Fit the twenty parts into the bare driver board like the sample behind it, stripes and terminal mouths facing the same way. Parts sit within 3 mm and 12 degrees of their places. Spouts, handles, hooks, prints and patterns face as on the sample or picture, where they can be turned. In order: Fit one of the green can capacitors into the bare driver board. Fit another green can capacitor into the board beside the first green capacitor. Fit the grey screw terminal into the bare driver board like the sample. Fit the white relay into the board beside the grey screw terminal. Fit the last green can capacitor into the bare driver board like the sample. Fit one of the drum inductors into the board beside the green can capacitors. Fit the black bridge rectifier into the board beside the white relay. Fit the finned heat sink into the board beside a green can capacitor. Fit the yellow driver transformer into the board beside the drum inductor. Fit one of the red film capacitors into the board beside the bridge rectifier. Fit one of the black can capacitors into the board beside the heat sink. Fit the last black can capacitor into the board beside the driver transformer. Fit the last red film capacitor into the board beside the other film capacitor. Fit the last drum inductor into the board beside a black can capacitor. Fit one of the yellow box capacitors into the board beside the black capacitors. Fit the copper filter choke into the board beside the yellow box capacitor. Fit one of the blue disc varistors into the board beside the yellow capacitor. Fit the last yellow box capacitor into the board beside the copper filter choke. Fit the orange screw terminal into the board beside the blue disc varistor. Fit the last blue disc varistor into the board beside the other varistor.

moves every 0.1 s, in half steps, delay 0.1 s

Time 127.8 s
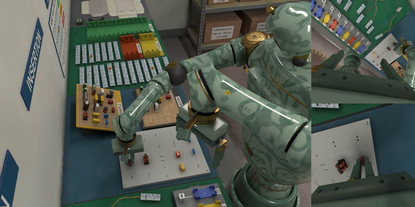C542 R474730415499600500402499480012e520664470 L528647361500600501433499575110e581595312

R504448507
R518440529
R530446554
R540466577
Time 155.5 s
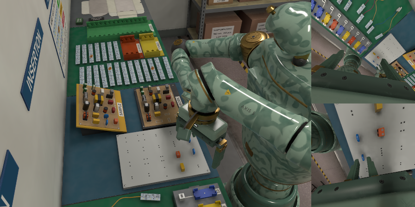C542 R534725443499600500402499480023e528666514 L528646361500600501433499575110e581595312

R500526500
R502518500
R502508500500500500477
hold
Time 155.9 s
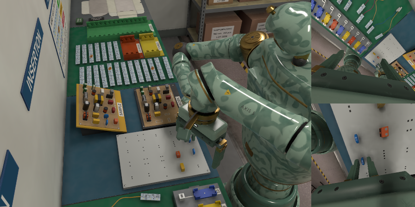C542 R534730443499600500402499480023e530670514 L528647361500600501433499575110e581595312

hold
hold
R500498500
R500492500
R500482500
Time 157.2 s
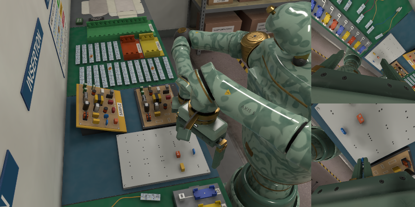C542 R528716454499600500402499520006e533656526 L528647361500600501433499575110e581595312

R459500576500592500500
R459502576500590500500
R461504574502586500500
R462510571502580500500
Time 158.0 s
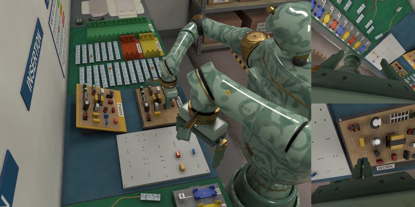C542 R513721483499600500478500598006e550652543 L528646361500600501433499575110e581595312

R501528498
R500516500500500500500
hold
R502500500
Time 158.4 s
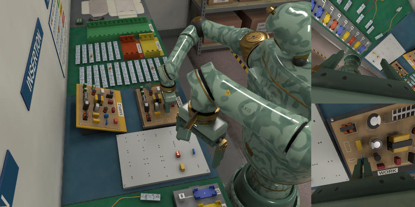C542 R512727484499600500480500598006e550654543 L528647361500600501433499575110e581595312

hold
hold
R502504500
R504508499
R502508500
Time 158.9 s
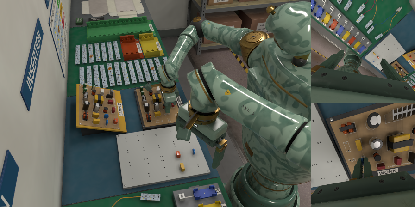C542 R513727484499600500480500598006e550654543 L528646361500600501433499575110e581595312

R498508500
R500512500
R502514500
R502506500
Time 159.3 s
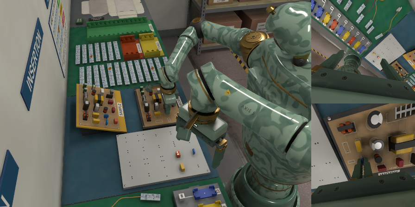C542 R513730484499600500480500598006e550655542 L528646361500600501433499575110e581595312

R502504500
R502502500
hold
hold
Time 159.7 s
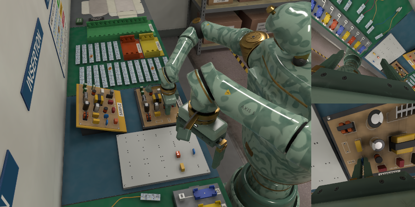C542 R513730484499600500480499598006e550655542 L528647361500600501433499575110e581595312

R502502500500500500510
R502502500500500500507
hold
hold
R500494500
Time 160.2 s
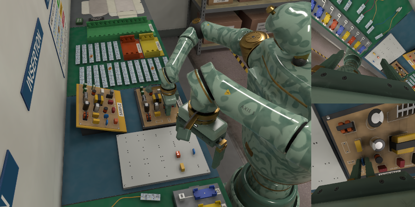C542 R513730484499600501480499598013e549655542 L528647361500600501433499575110e581595312

R500486500
R500472500
R500456498
R503448481500494500500
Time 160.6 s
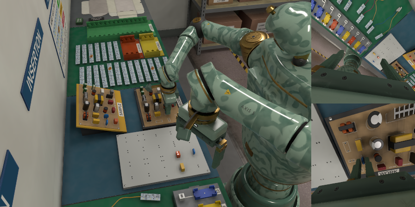C542 R513727484499600500480499598013e550654543 L528646361500600501433499575110e581595312

R510450450502484500500
R513464422502470500516
R515482405500456498500
R518494401500448498500
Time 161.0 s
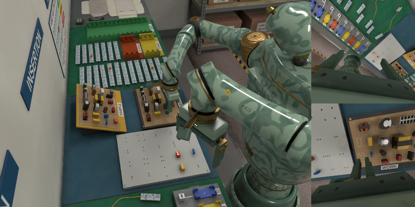C542 R514717474499600501468499595025e544653538 L528646361500600501433499575110e581595312

R518500399500442500500
R518500399498440500500
R518500399498440500500
R518498399500440500500
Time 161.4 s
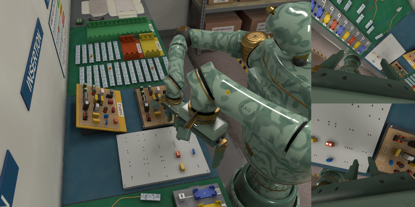C542 R518717452499600501432499573029e530656522 L528646361500600501433499575110e581595312

R518498401500440500500
R518498401498442500500
R517500403498442500500
R516504407498442500500
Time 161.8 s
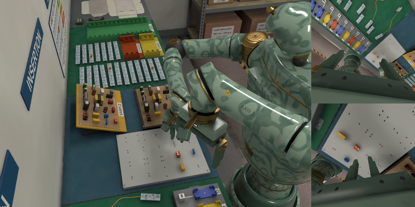C542 R521717430499600501407499536029e521659501 L528647361500600501433499575110e581595312

R515510420498444500500
R511520437498450500500
R508528459498460500500
R504528476498472500500
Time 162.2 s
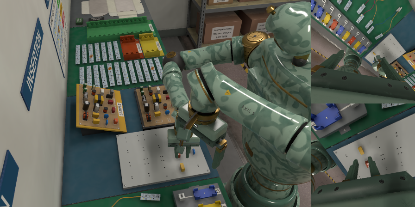C542 R524719412499600501400500495029e519663483 L528647361500600501433499575110e581595312

R502520491498486500500
R501512498500494500500
hold
hold
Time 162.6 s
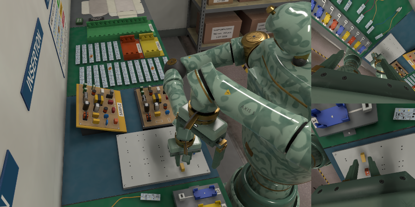C542 R524724409500600500402500480029e520668480 L528646361500600501433499575110e581595312

hold
R500510502
R500520502499500502500
R500526500
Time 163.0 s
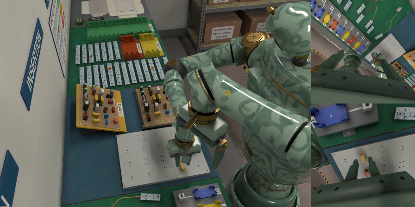C542 R524726409499600501402500480029e520668480 L528646361500600501433499575110e581595312

R500526500500500500500
R500516500e506520500
R502506500500500500471e504514501
Re502504501
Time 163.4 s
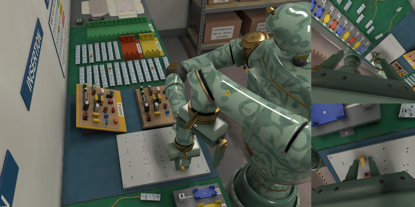C542 R524730409499600500402499480029e522672480 L528647361500600501433499575110e581595312

R500500500
hold
hold
R500492502
R500482502
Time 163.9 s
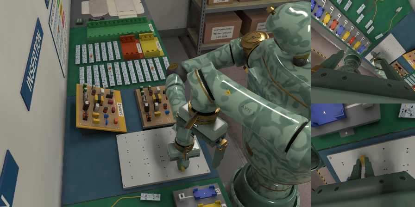C542 R524730409499600500402499480012e522673480 L528647361500600501433499575110e581595312

R500464500
R501448504500502500500
R492442527500512500500
R482446552500526498500
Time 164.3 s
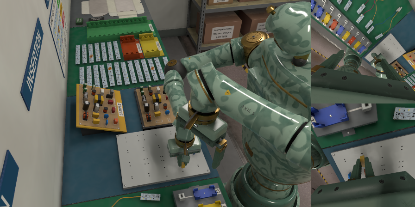C542 R524723409499600500402499481012e520668481 L528647361500600501433499575110e581595312

R475466574501548498500
R473486587501564498500
R470496594500572500500
R468498595500574500500
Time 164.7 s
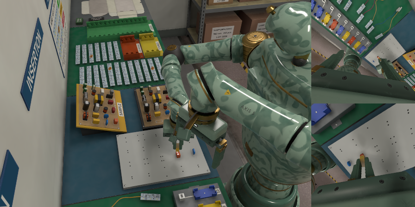C542 R519715424499600500401499514012e519660496 L528647361500600501433499575110e581595312

R468500595502576500500
R468500595502576500500e535490582
R468500593502574500500e538490579
R468500595500574500500
